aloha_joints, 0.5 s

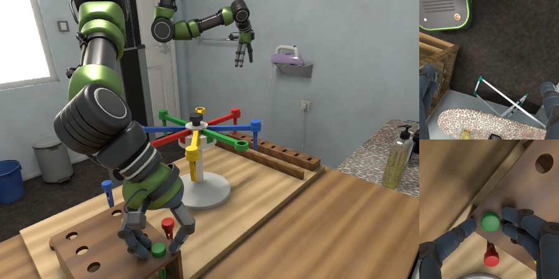R joints 57 36 30 42 -64 84, 445 -661 107, -2 -2 -100, -94 -35 3, 31, tips 0 -24 145, 12 24 146, -12 24 147. L joints 21 -19 126 -33 -85 -125, 330 381 260, 0 0 -100, 17 99 0, 126, tips 0 75 145, 12 -74 147, -12 -74 147. Torso joints 842. Base. Camera 655 -944 449, -34 85 -41, 93 36 -3
[0.372, -0.327, 2.205, -0.583, -1.485, -2.177, 1.00, 0.000, 0.075, 0.145, 0.012, -0.074, 0.147, -0.012, -0.074, 0.147, 0.989, 0.635, 0.525, 0.741, -1.111, 1.467, 0.25, 0.000, -0.024, 0.145, 0.012, 0.024, 0.146, -0.012, 0.024, 0.147, 0.842, 0.000, 0.000, 0.000]

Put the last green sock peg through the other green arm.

[0.372, -0.328, 2.206, -0.583, -1.485, -2.177, 1.00, 0.000, 0.075, 0.145, 0.012, -0.074, 0.147, -0.012, -0.074, 0.147, 0.988, 0.635, 0.520, 0.738, -1.108, 1.467, 0.07, 0.000, -0.012, 0.142, 0.012, 0.014, 0.145, -0.012, 0.012, 0.144, 0.842, 0.000, 0.000, 0.000]
